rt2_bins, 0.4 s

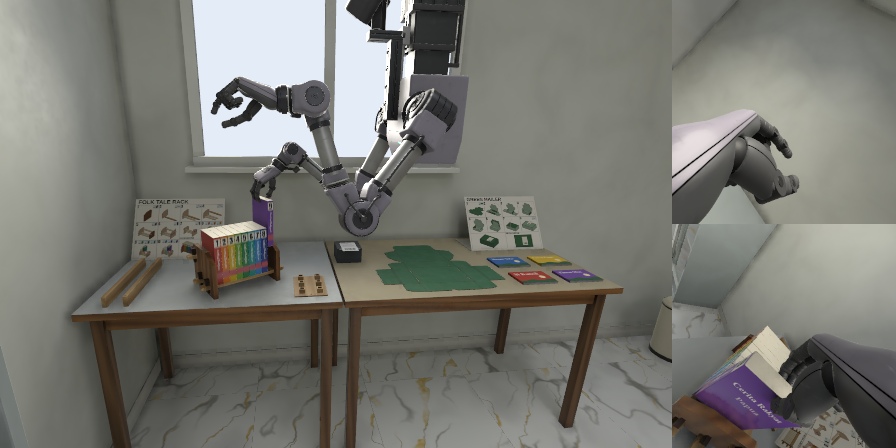R 559 -242 1123, 18 -15 -97, 81 59 6, 21, tips 14 30 124, 22 66 125, 5 66 125, -12 43 55, -28 40 51. L 578 315 1442, 78 11 -62, -63 11 -77, 12, tips 15 -27 124, 22 -65 125, 5 -43 74, -11 -40 66, -27 -38 59. Base. Camera 375 1206 1438, -8 -96 -28, -100 8 2

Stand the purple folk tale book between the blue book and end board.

0 130 129 91 124 133 128 238 128 128 128 128 128 128 128 128 128 128 128 128 128 128 128 128 128 128 128 128 128 222 128 128 128 128 128 128 128 128 128 128 128 128 128 128 128 128 128 128
